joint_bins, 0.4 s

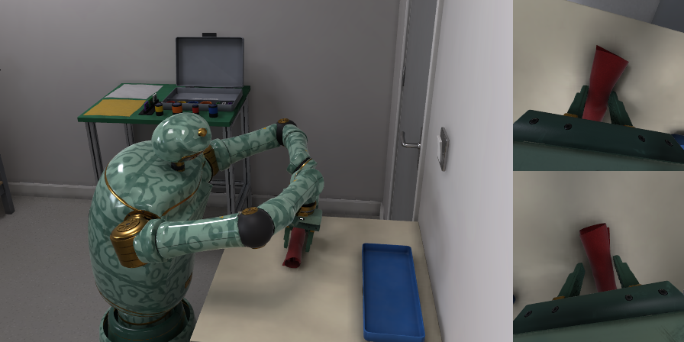R joints 124 2 -97 84 -102 106 131, 496 51 38, -13 -1 -99, -99 -9 13, 53. L joints 121 44 -93 119 136 -110 25, 481 170 28, -3 0 -100, 100 9 -3, 37. Torso joints 133. Base. Camera 742 -1263 933, -24 87 -44, 97 25 -3

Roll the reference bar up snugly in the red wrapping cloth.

116 110 114 71 155 165 70 123 129 135 127 173 69 134 163 63 128 128 128 128
